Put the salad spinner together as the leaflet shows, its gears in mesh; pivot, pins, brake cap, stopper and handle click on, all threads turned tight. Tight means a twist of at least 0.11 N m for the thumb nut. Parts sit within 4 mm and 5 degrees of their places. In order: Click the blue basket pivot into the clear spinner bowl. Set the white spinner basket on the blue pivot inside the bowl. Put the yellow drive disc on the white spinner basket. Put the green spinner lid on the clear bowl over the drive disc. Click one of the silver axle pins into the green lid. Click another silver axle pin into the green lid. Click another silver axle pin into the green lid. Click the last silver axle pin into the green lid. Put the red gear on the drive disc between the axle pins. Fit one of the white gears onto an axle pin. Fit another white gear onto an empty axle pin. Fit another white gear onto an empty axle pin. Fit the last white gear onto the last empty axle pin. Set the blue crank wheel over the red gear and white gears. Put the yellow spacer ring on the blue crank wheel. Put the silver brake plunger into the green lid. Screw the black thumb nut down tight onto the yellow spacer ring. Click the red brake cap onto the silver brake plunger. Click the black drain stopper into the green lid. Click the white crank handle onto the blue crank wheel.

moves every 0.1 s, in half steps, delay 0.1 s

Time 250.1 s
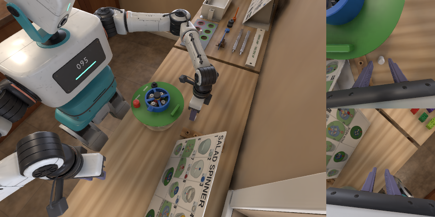C559 R446639270500600500400500495028e381592238 L535674344500600500545500589052e518604417

hold
hold
hold
L503514499
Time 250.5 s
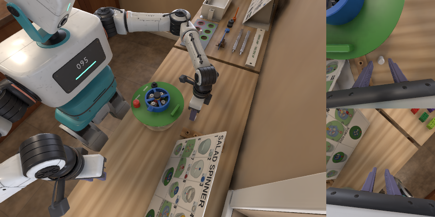C559 R446640270500600500400500495028e381592238 L535674344500600500545500589052e518604417

L504526500e501502494
L502534501e501506494
L500534500
L500530500
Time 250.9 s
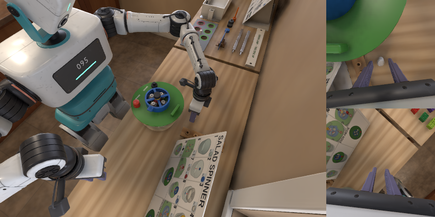C559 R445640270500600500400500495028e381593238 L536681344500600500545500589052e517606417

L500520500
hold
L500502500
L500500500500500500460
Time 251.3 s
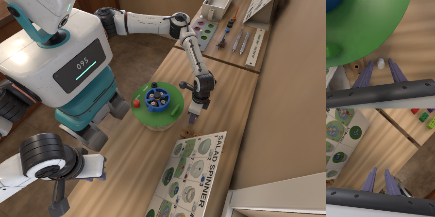C559 R446640270500600500400500495028e381592238 L536684344500600500545500589052e517607417

L500500500500500500460
L500500500500500500460
L500500500500500500460
L500500500500500500475
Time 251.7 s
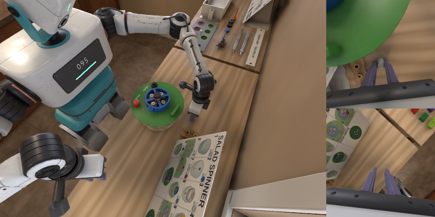C559 R446640270500600500400500495028e381592238 L536684344500600500545500589024e517607417

hold
hold
hold
L500480500
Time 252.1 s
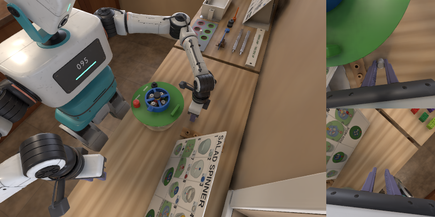C559 R446640270500600500400500495028e381592238 L536684344500600500545500589024e517607417

L498456499
L496432498
L494414499
L487402499
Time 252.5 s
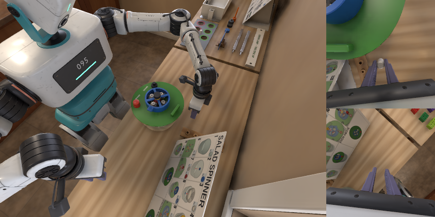C559 R446640270500600500400500495028e381592238 L535670344500600499545500589024e518601417

L481400498e497448497
L471404496
L463412494
L452422494
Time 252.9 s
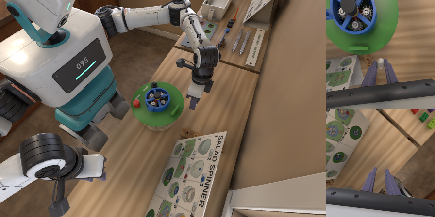C559 R446640270500600500400500495028e381592238 L529648343501600499545500589024e517591417

L442430491
L432444489
L424458489e493470486
L415468488
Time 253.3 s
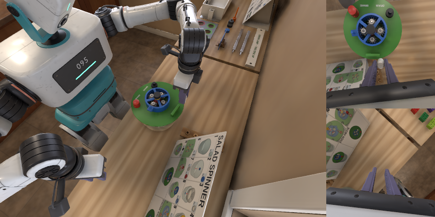C559 R446640270500600500400500495028e381592238 L516636341501600500545500589024e516586415

L407476486
L405484486
L410488485
L422498489e491484472
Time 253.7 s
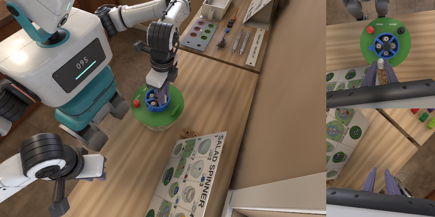C559 R445640270500600500400500495028e381592238 L494631338501600500545500589024e514580408

L438508492
L465516495
L486520498
L496514498
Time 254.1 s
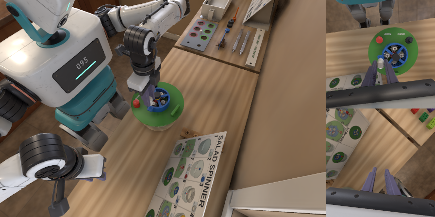C559 R446640270500600500400500495028e381592238 L485634337500600500545500589024e513580405

hold
hold
L503512499
L503522499
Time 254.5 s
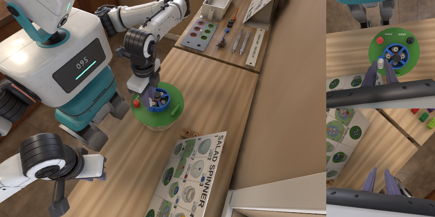C559 R446640270500600500400500495028e381592238 L484635336500600500545500589024e513580405

L500522500
L500520500
hold
hold
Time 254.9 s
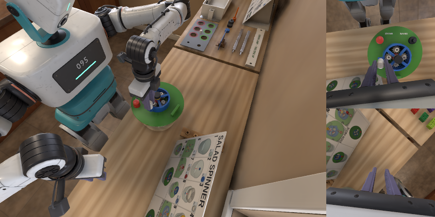C559 R446640270500600500400500495028e381592238 L485640336500600500545500589024e514583405

L500500500
hold
hold
L500506500
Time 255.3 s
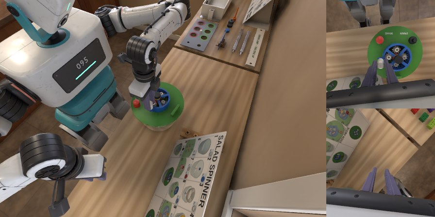C559 R446640270500600500400500495028e381592238 L485640336500600500545500589024e514583405

L500512500
L500514500
L500514500
L500514500
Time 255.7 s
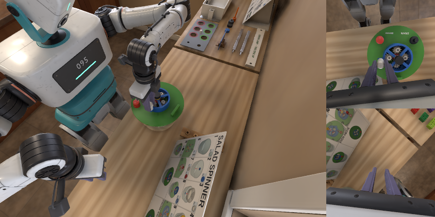C559 R445640270500600500400500495028e381592238 L485642336500600500545500589024e514584405

L500520500
L500526500
L499532502
L501530503
